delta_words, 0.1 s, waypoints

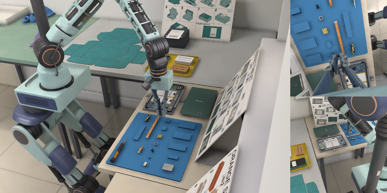R 3 806 1054, 1 100 -1, -93 1 36, 9. Base. Camera 1642, -4 57 82, 100 8 0

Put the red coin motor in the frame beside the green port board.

R right 32 down 3 away 120 tipaway 0 close 1 B500500500
